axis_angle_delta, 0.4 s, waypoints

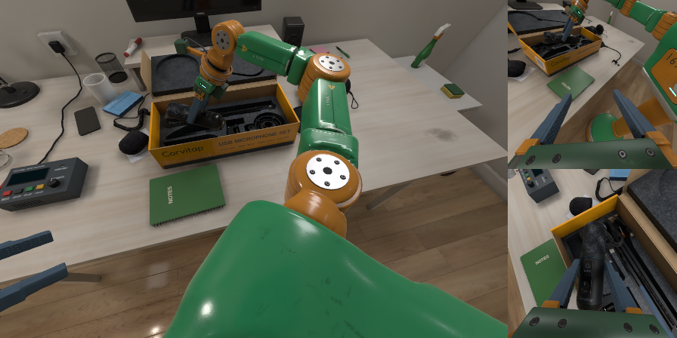R 447 -337 152, 45 24 -86, 22 -96 -15, 47. L 354 55 237, -21 -81 -55, -96 5 29, 80. Camera 89 -61 517, 27 -46 -85, -86 -51 0

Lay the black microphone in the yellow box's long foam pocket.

right position: 1.8 3.6 -1.5; rotation: -0.07 -0.05 1.00 27.8; gripper: 3.7
left position: 0.0 0.0 0.0; rotation: -0.73 -0.30 -0.62 0.1
